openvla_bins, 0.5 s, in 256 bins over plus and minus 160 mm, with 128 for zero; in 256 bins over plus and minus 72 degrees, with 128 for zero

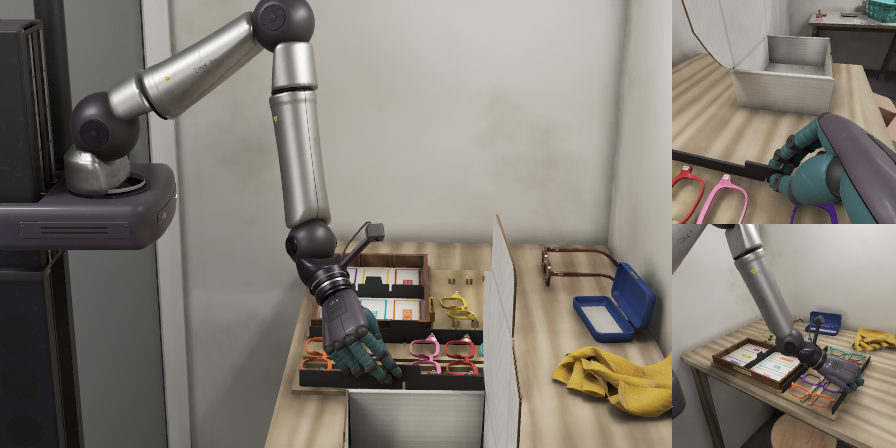R 79 215 1570, 59 80 11, -15 25 -96, 0, tips 15 37 125, 24 52 126, 6 53 126, -10 41 66, -21 39 60. Base. Camera 731, -1 -95 -31

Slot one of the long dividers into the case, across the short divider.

127 105 122 128 128 128 0 129 141 123 127 121 125 127 123 125 128 128 124 129 129 125 128 128 128
